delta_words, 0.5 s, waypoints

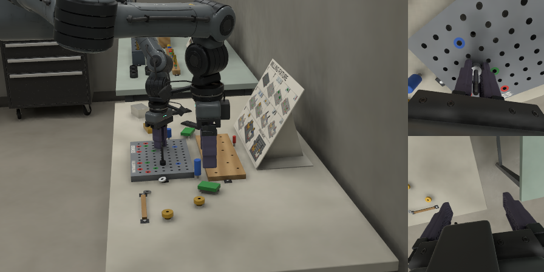R 0 486 1179, 0 100 0, 4 0 -100, 94. L -167 758 1929, 0 100 0, -57 0 -82, 18. Base. Camera 793, -1 35 93, 100 2 0

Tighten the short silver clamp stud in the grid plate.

R right 0 L left 1 cw 49 close 17 B500500500
